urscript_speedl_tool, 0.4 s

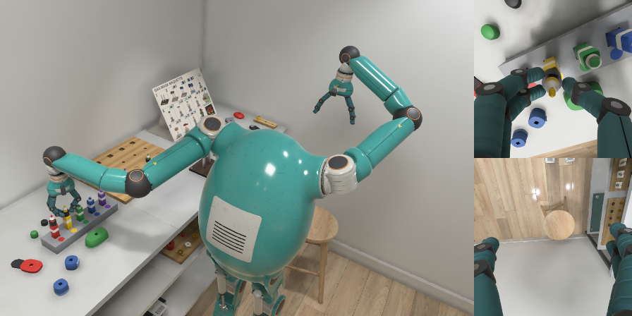R 444 663 1380, 0 100 0, -85 0 52, 126, tips 0 -75 146, 12 74 147, -12 74 147. L -528 999 1094, 1 100 1, 84 -1 55, 19, tips 0 19 146, 12 -19 147, -12 -16 146. Base. Camera 1896, 5 55 84, 100 -9 0

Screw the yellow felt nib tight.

speedl(in_tool([0.000, 0.000, 0.000, 0.00, 0.00, 0.00]), a=5) # right
rq_move(0) # right
set_thumb([0.000, 0.000, 0.000]) # right
set_index([0.000, 0.000, 0.000]) # right
set_middle([0.000, 0.000, 0.000]) # right
speedl(in_tool([0.004, 0.000, -0.008, 0.01, -0.01, -2.22]), a=5) # left
rq_move(201) # left
set_thumb([0.000, 0.005, 0.000]) # left
set_index([0.000, -0.005, 0.000]) # left
set_middle([0.000, -0.009, 0.000]) # left
set_base([0.000, 0.000, 0.000])
